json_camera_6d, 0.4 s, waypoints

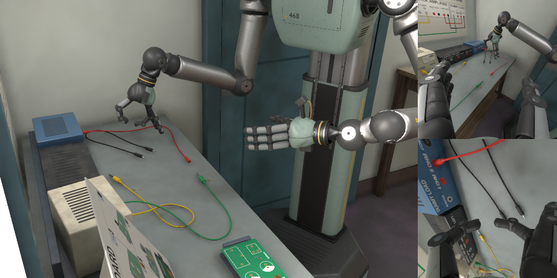R -261 -48 1402, -38 89 25, 85 23 47, 22, tips 0 -20 129, 23 101 131, 0 19 131, -23 103 129. L 145 -29 1124, -84 -8 54, 53 -38 76, 126, tips 0 76 145, 23 -74 147, 0 -74 147, -23 -74 147. Base. Camera 691, 0 -89 -45
{"right": {"position": [-0.261, -0.048, 1.402], "rotation": [-0.366, -0.386, 0.847, 0.851, 0.229, 0.472], "gripper": 0.022, "thumb": [0.000, -0.020, 0.129], "index": [0.023, 0.101, 0.131], "middle": [0.000, 0.019, 0.131], "ring": [-0.023, 0.103, 0.129]}, "left": {"position": [0.145, -0.029, 1.124], "rotation": [-0.143, -0.921, -0.363, 0.527, -0.381, 0.760], "gripper": 0.126, "thumb": [0.000, 0.076, 0.145], "index": [0.023, -0.074, 0.147], "middle": [0.000, -0.074, 0.147], "ring": [-0.023, -0.074, 0.147]}, "base": [0.000, 0.000, 0.000]}

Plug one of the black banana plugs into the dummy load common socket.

{"right": {"position": [-0.241, -0.010, 1.399], "rotation": [-0.627, -0.383, 0.678, 0.759, -0.105, 0.642], "gripper": 0.021, "thumb": [0.000, -0.020, 0.129], "index": [0.023, 0.102, 0.129], "middle": [0.000, 0.019, 0.131], "ring": [-0.023, 0.103, 0.129]}, "left": {"position": [0.146, -0.028, 1.124], "rotation": [-0.143, -0.920, -0.365, 0.527, -0.382, 0.759], "gripper": 0.126, "thumb": [0.000, 0.076, 0.145], "index": [0.023, -0.074, 0.147], "middle": [0.000, -0.074, 0.147], "ring": [-0.023, -0.074, 0.147]}, "base": [0.000, 0.000, 0.000]}
